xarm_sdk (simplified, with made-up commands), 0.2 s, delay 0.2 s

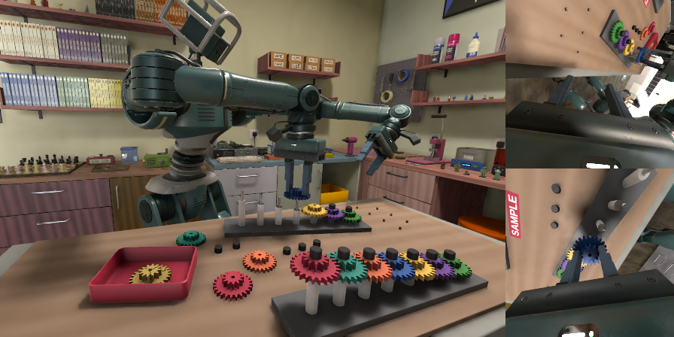R 479 -120 113, 0 1 -100, -100 8 0, 32. L 585 181 135, -33 -59 -74, -38 -64 67, 60. Base. Camera 698 -660 278, -53 82 -20, 84 55 2
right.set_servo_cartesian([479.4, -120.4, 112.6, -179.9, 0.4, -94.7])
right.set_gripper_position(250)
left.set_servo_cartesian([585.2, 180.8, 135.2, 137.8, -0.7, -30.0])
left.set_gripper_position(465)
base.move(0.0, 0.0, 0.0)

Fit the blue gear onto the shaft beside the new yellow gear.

right.set_servo_cartesian([481.3, -119.4, 110.1, -179.9, 0.4, -94.2])
right.set_gripper_position(0)
left.set_servo_cartesian([585.3, 180.9, 135.9, 137.9, -0.7, -30.0])
base.move(0.0, -0.1, 0.0)
